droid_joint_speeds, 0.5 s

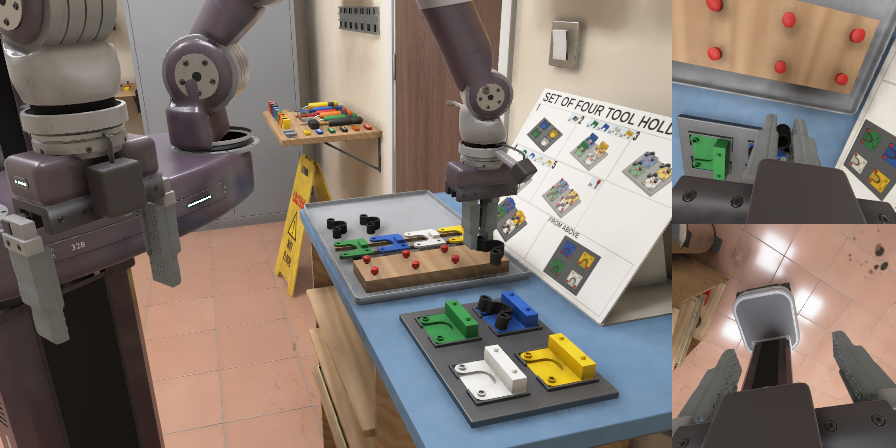R joints -7 -5 23 127 0 35 7, 312 -158 230, 0 0 -100, 0 -100 0, 94. L joints 33 34 25 95 -1 26 108, 391 406 89, 0 1 -100, 64 76 0, 16. Torso joints 783. Base. Camera 706 -377 444, -56 74 -37, 81 59 -4

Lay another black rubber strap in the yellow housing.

[0.00, 0.00, 0.00, 0.00, 0.00, 0.00, 0.00, 0.00, -0.54, 0.19, -0.10, -0.26, -0.01, 0.18, 0.55, 0.83, 0.000, 0.000, 0.000, 0.000]
